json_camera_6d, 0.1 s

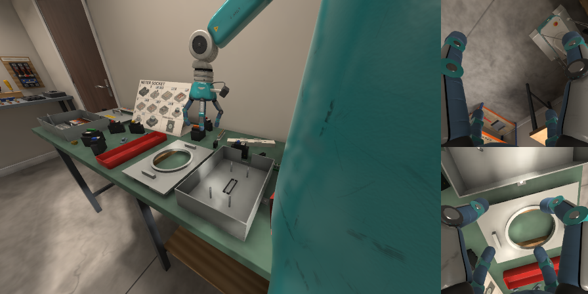R -60 -81 495, -7 92 40, -100 -5 -7, 79, tips 0 -47 123, 46 0 123, 0 46 123, -46 0 123. L -470 -35 -101, 0 87 50, 50 -43 75, 126, tips 0 73 123, 73 0 123, 0 -73 123, -73 0 123. Base. Head -60 30. Camera 366, 0 -87 -50
{"right": {"position": [-0.060, -0.081, 0.495], "rotation": [0.048, 0.399, -0.916, -0.996, -0.045, -0.072], "gripper": 0.079, "thumb": [0.000, -0.047, 0.123], "index": [0.046, 0.000, 0.123], "middle": [0.000, 0.046, 0.123], "ring": [-0.046, 0.000, 0.123]}, "left": {"position": [-0.470, -0.035, -0.101], "rotation": [-0.866, -0.249, 0.434, 0.500, -0.433, 0.750], "gripper": 0.126, "thumb": [0.000, 0.073, 0.123], "index": [0.073, 0.000, 0.123], "middle": [0.000, -0.073, 0.123], "ring": [-0.073, 0.000, 0.123]}, "base": [0.000, 0.000, 0.000], "head": [-1.047, 0.523]}

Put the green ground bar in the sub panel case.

{"right": {"position": [-0.050, -0.075, 0.522], "rotation": [-0.021, 0.391, -0.920, -0.997, -0.080, -0.011], "gripper": 0.080, "thumb": [0.000, -0.047, 0.123], "index": [0.047, 0.000, 0.123], "middle": [0.000, 0.047, 0.123], "ring": [-0.047, 0.000, 0.123]}, "left": {"position": [-0.470, -0.035, -0.101], "rotation": [-0.866, -0.250, 0.433, 0.500, -0.433, 0.750], "gripper": 0.126, "thumb": [0.000, 0.073, 0.123], "index": [0.073, 0.000, 0.123], "middle": [0.000, -0.073, 0.123], "ring": [-0.073, 0.000, 0.123]}, "base": [0.000, 0.000, 0.000], "head": [-1.046, 0.523]}
